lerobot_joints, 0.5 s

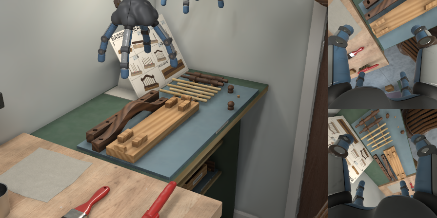R joints -53 97 78 116 78 98 26, 605 -267 411, -1 1 -100, 0 100 1, 195, tips 0 -110 179, 109 0 179, 0 109 179, -109 0 179. L joints 48 104 -94 106 -77 83 -34, 673 214 347, -1 1 -100, 0 -100 -1, 195, tips 0 110 179, 110 0 179, 0 -110 179, -110 0 179. Torso joints 454. Base. Camera 296 1356 777, 23 -87 -44, -97 -25 -1
{"right_j1.pos": -53.2, "right_j2.pos": 97.0, "right_j3.pos": 77.6, "right_j4.pos": 115.9, "right_j5.pos": 78.5, "right_j6.pos": 98.0, "right_j7.pos": 25.8, "right_grip.pos": 100, "right_thumb_x.pos": 0.0, "right_thumb_y.pos": -109.6, "right_thumb_z.pos": 178.9, "right_index_x.pos": 109.4, "right_index_y.pos": 0.0, "right_index_z.pos": 179.0, "right_middle_x.pos": 0.0, "right_middle_y.pos": 109.4, "right_middle_z.pos": 179.0, "right_ring_x.pos": -109.4, "right_ring_y.pos": 0.0, "right_ring_z.pos": 179.0, "left_j1.pos": 48.5, "left_j2.pos": 104.3, "left_j3.pos": -93.8, "left_j4.pos": 106.0, "left_j5.pos": -77.4, "left_j6.pos": 82.6, "left_j7.pos": -33.7, "left_grip.pos": 100, "left_thumb_x.pos": 0.0, "left_thumb_y.pos": 109.8, "left_thumb_z.pos": 178.8, "left_index_x.pos": 109.9, "left_index_y.pos": 0.0, "left_index_z.pos": 178.8, "left_middle_x.pos": 0.0, "left_middle_y.pos": -109.8, "left_middle_z.pos": 178.8, "left_ring_x.pos": -109.8, "left_ring_y.pos": 0.0, "left_ring_z.pos": 178.8, "t1.pos": 454.4, "forward.pos": 0.0, "left.pos": 0.0, "turn_left.pos": 0.0}

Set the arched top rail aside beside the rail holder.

{"right_j1.pos": -51.5, "right_j2.pos": 96.9, "right_j3.pos": 78.5, "right_j4.pos": 114.6, "right_j5.pos": 78.9, "right_j6.pos": 97.9, "right_j7.pos": 25.5, "right_grip.pos": 100, "right_thumb_x.pos": 0.0, "right_thumb_y.pos": -109.6, "right_thumb_z.pos": 178.9, "right_index_x.pos": 109.4, "right_index_y.pos": 0.0, "right_index_z.pos": 179.0, "right_middle_x.pos": 0.0, "right_middle_y.pos": 109.4, "right_middle_z.pos": 179.0, "right_ring_x.pos": -109.4, "right_ring_y.pos": 0.0, "right_ring_z.pos": 179.0, "left_j1.pos": 46.8, "left_j2.pos": 104.1, "left_j3.pos": -94.2, "left_j4.pos": 104.5, "left_j5.pos": -77.5, "left_j6.pos": 82.9, "left_j7.pos": -33.6, "left_grip.pos": 100, "left_thumb_x.pos": 0.0, "left_thumb_y.pos": 109.8, "left_thumb_z.pos": 178.8, "left_index_x.pos": 109.9, "left_index_y.pos": 0.0, "left_index_z.pos": 178.8, "left_middle_x.pos": 0.0, "left_middle_y.pos": -109.9, "left_middle_z.pos": 178.8, "left_ring_x.pos": -109.8, "left_ring_y.pos": 0.0, "left_ring_z.pos": 178.8, "t1.pos": 454.4, "forward.pos": -36.8, "left.pos": 43.4, "turn_left.pos": 3.0}
